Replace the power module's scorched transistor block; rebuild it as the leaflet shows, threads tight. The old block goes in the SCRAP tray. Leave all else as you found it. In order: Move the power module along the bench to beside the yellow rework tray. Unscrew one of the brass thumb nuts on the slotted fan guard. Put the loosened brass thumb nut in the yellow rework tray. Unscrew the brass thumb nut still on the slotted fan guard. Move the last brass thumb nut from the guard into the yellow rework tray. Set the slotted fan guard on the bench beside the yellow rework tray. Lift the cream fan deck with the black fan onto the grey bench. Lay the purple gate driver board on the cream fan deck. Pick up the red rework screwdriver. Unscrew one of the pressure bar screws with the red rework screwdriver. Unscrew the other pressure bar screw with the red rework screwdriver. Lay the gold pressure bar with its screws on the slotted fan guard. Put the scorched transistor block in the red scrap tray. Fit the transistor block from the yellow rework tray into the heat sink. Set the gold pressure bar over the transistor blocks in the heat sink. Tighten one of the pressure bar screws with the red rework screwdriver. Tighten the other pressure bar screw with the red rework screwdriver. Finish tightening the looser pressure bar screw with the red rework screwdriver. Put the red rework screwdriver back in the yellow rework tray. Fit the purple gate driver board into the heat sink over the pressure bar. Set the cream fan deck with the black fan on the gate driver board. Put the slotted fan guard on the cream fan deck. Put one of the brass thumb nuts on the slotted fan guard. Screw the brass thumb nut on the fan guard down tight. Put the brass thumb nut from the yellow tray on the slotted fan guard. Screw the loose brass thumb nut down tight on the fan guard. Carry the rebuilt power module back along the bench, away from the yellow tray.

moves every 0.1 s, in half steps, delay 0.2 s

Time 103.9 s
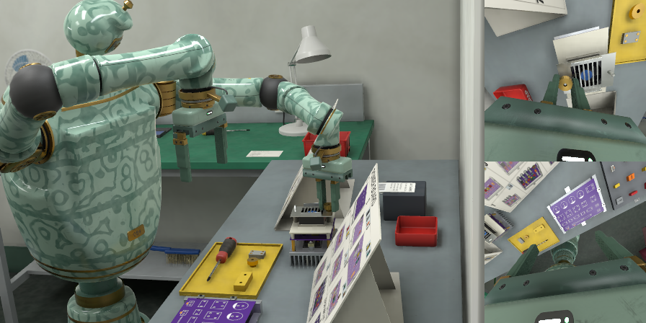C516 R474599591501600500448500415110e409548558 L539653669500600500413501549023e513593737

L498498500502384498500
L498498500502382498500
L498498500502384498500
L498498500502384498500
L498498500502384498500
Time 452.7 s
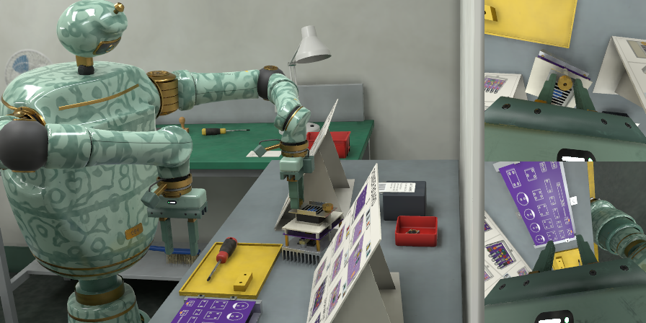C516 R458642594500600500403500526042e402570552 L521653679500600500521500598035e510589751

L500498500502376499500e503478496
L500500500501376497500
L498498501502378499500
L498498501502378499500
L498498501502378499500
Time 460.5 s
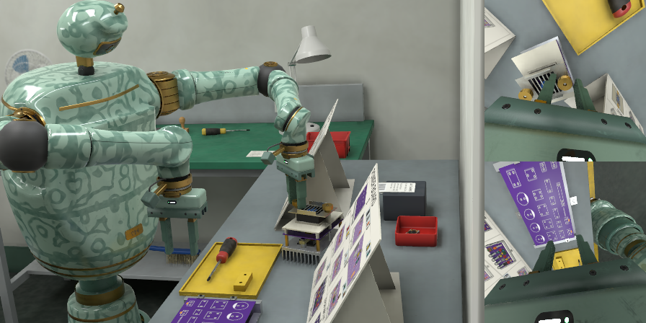C516 R458642594500600500403500526042e402570552 L521653679500600500447500585035e510586750

L498498501502378499500
L498498501502378499500
L500498500502378499500
L498498501500378500500e501480493
L498498501499378498500
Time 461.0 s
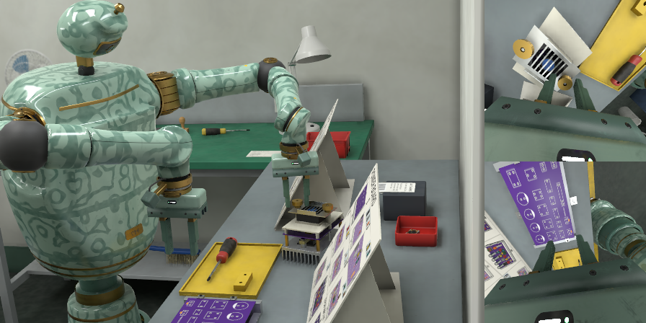C516 R458642594500600500403500526042e402570552 L521653679500600500401500490035e511583750

L500500500501378497500
L500500500502376499500
L500498500500376500500
L498498501499378498500
L498500501501378497500
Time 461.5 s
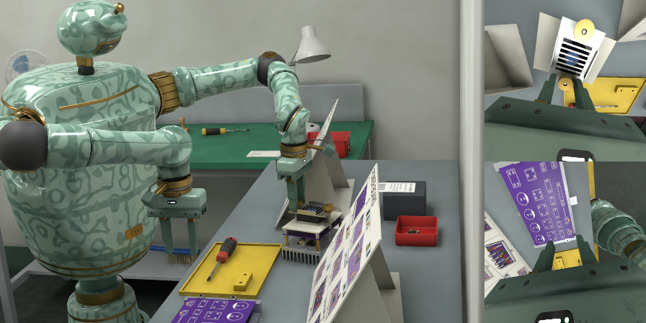C516 R458642594500600500403500526042e402570552 L521653679500600500465500406035e511579748

L500498500502378499500
L499498498500404500500
L498498501500452500500
L498500501500486500465
hold
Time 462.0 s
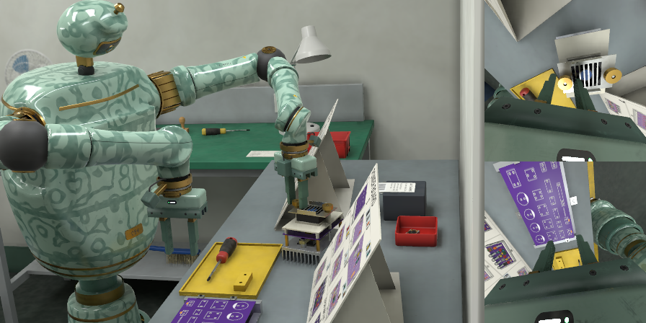C516 R458642594500600500403500526042e402570552 L521653679500600500563500423035e511575747

hold
hold
L498500501500528500500
L498500501500574500500e500502500
L498500501498610501500
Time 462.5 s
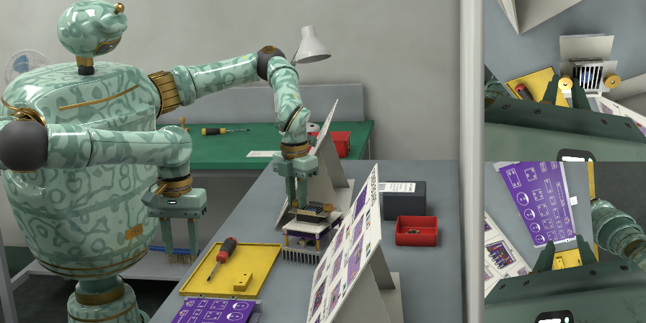C516 R458642594500600500403500526042e402570552 L521653679500600500568500427025e511575747

L498500501498622501500
L498500501499622503500
L500500500499622503500
L500500500499622503500
L500500500498622501500
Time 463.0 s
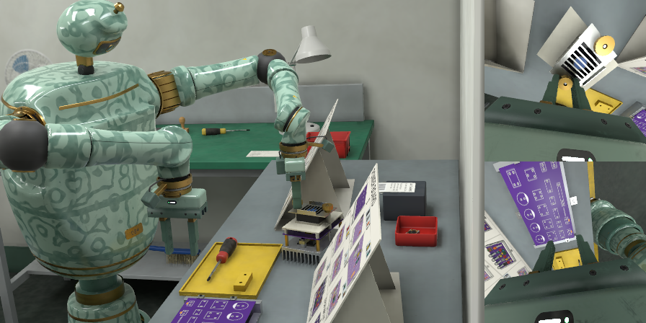C516 R458642594500600500403500526042e402570552 L521653679500600500485500401025e511578748

L500500500498624501500
L500500500499622503500
L498500501499622503500
L497500499499622503500e500508500
L497500499499624503500
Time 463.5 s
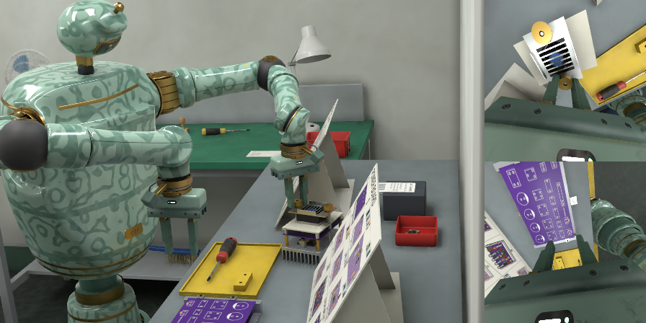C516 R458642594500600500403500526042e402570552 L521653679500600500405500469025e511583749

L497500499497624504500
L497500499499624503500
L498500501499622503500
L498500501499622503500
L498500501501622502500
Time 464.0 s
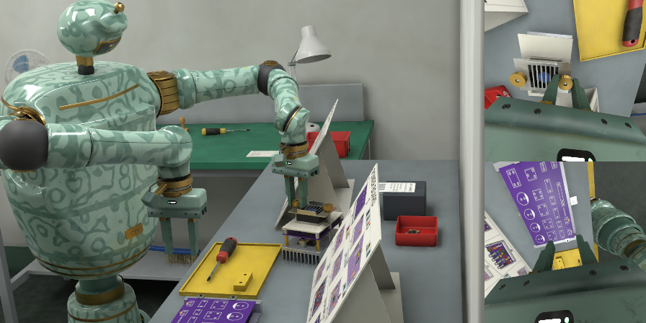C516 R458642594500600500403500526042e402570552 L521653679501600500430501572025e510586750

L498500501501622502500
L498500501501624502500e501508497
L498500501501624502500
L498500501501622502500
L498500501501622502500
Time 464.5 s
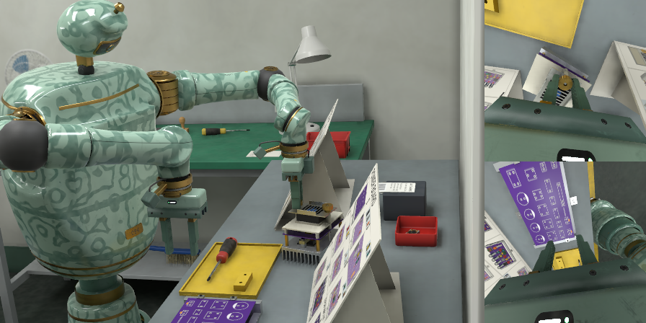C516 R458642594500600500403500526042e402570552 L521653679500600500533500594025e510590751

L498500501499622503500
L498500501499624503500
L498500501499622503500
L498500501499596503500
L498500501499550503500
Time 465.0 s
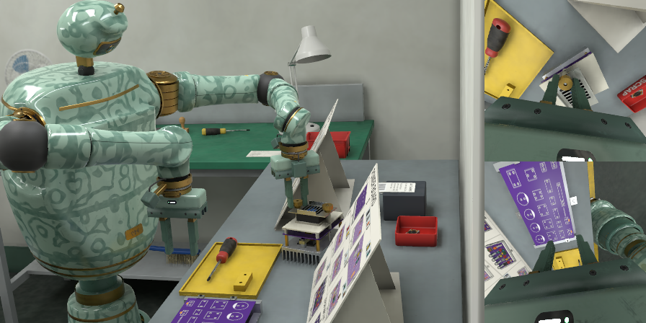C516 R458642594500600500403500526042e402570552 L521653679501600500599499512024e510593751

hold
hold
hold
L498500501501498502510
hold
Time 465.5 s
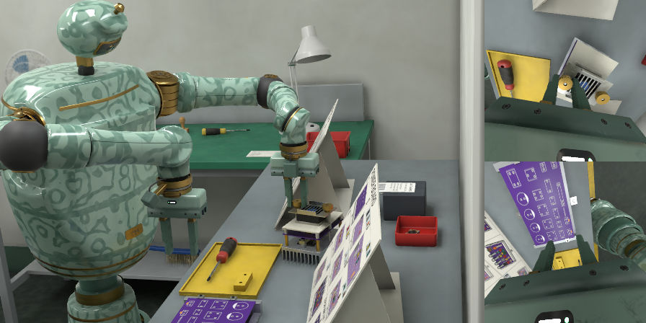C516 R458642594500600500403500526042e402570552 L521653679501600500595499468024e509595751

hold
hold
L500498500500476500500e502490499
L500498500500430500500
L500498500501394497500
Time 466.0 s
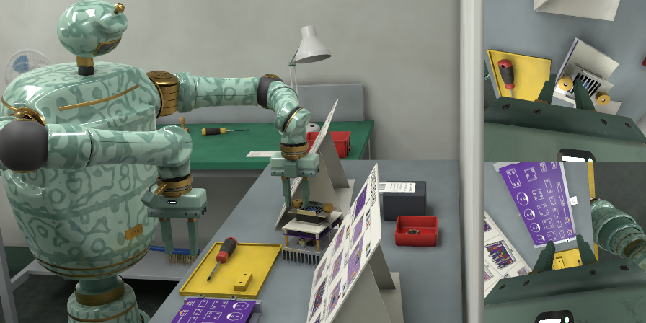C516 R458642594500600500403500526042e402570552 L521653679500600500596500470034e509595751

L498498501501380497500
L498498501501380497500
L498500501500382500500
L500500500500382500500
L500500500502380499500e503480496
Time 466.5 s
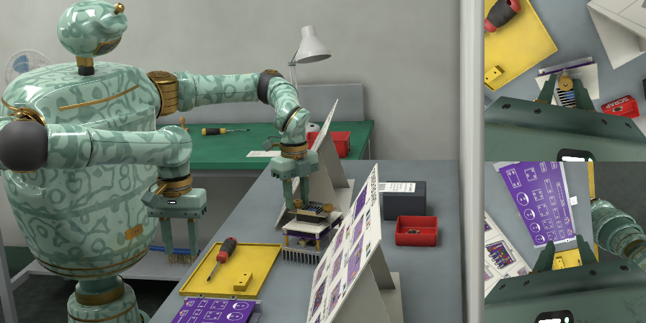C516 R458642594500600500403500526042e402570552 L521653679500600500579500561034e510592751

L500498500501380497500
L498498501501380497500
L498498501502382499500
L500498500502382499500
L500500500502380499500
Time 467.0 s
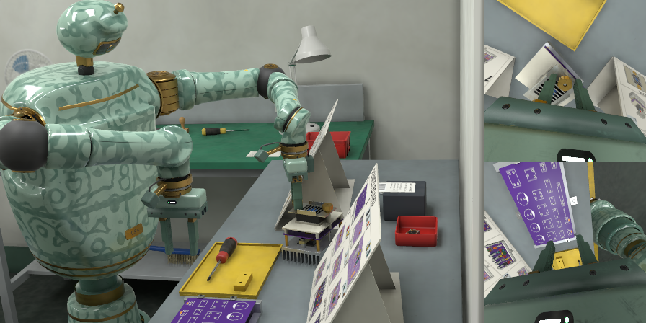C516 R458642594500600500403500526042e402570552 L521653679500600500483500599034e510588750

L498500501501380497500
L498498501499382498500
L498498501499382498500
L500498500502380499500e502480495
L500500500502380499500
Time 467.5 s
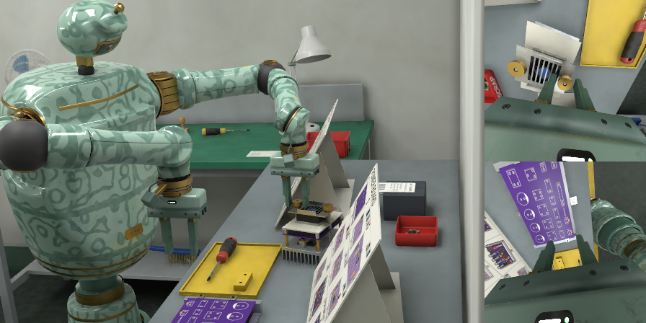C516 R458642594500600500403500526042e402570552 L521653679500600500405500532034e510585750

L500498500502382499500
L498500501500382500500
L498500501500380500500
L498498501501380497500
L500498500501382497500
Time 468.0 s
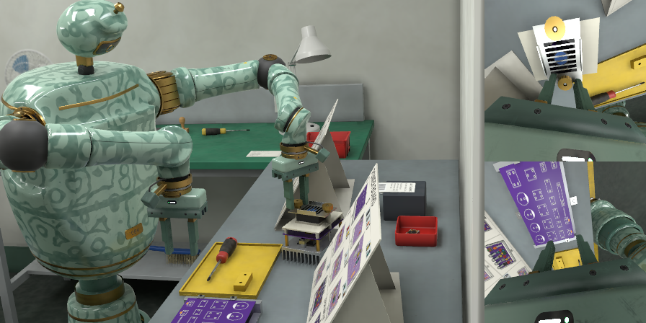C516 R458642594500600500403500526042e402570552 L521653679500600500427500431034e511581749

L500498500501382497500e501480493
L500500500500380500500
L497498499500380500500
L498498501500408500500
L500498500499454498500
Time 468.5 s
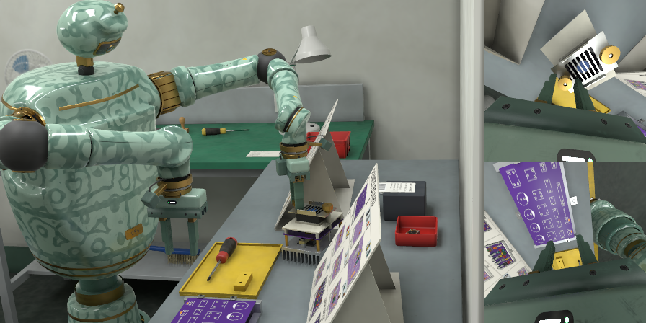C516 R458642594500600500403500526042e402570552 L521653679500600500527500404034e511577748

L500500500500486500465
hold
L498500501500502500500
hold
L498500501500528500500
